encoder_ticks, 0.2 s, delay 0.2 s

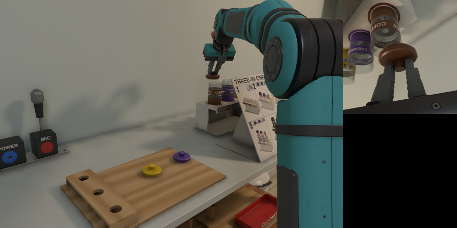R joints 54 13 75 5 58 -9, 573 -682 1085, 39 -41 -82, 72 69 0, 18. Camera 114 316 1249, 52 -79 -31, -83 -56 2
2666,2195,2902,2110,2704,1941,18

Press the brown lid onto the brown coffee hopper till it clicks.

2678,2209,2891,2118,2703,1926,0
